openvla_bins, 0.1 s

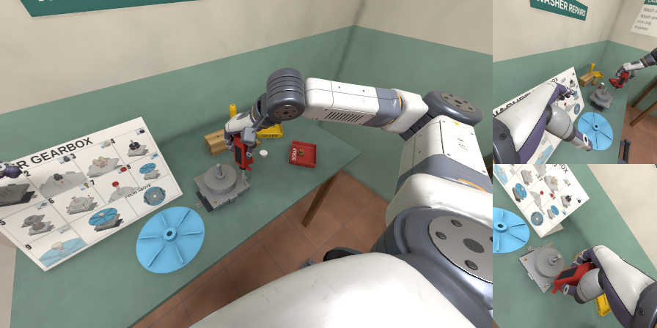R -14 -39 530, 5 61 79, -84 -40 36, 36, tips 22 22 124, 20 73 126, 3 71 125, -13 69 121, -28 68 109. L -448 56 315, 74 43 52, -2 79 -61, 96, tips 15 12 123, 21 -104 125, 4 -106 125, -13 -107 122, -28 -104 102. Base. Head -28 48. Camera 600, 0 -67 -74

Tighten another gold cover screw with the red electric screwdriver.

128 128 128 128 128 128 55 126 128 128 128 128 128 128 128 128 128 128 128 128 128 128 128 128 128 128 128 128 255 128 128 128 128 128 128 128 128 128 128 128 128 128 128 128 128 128 128 128 128
